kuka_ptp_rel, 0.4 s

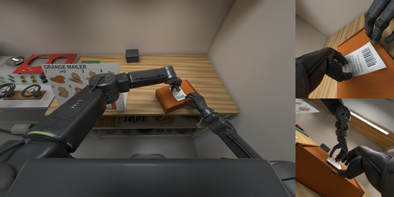R joints -26 47 -3 121 -16 0 56, 447 -240 961, 67 31 -67, 62 26 74, 21, tips 12 22 104, 18 56 105, 3 56 105, -11 56 102, -23 58 92. L joints 73 -4 -92 65 57 -48 26, 545 -179 947, 4 2 -100, -63 77 -1, 28, tips 12 -18 104, 18 -56 105, 3 -60 105, -10 -59 102, -23 -61 91. Torso joints 799. Base. Head 0 56. Camera 120 -1 1457, 56 0 -83, 0 -100 0

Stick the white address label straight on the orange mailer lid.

R: PTP_REL {A1 -1.81, A2 -2.15, A3 -0.21, A4 -3.33, A5 -1.27, A6 1.18, A7 -2.07}
R: GRIP(21.2)
L: PTP_REL {A1 0.16, A2 0.57, A3 -0.14, A4 2.38, A5 -0.90, A6 -0.71, A7 1.17}
L: GRIP(37.8)
L: SET_thumb({thumb_x -0.1, thumb_y -2.1, thumb_z 0.8})
L: SET_index({index_x 0.7, index_y -1.2, index_z -0.6})
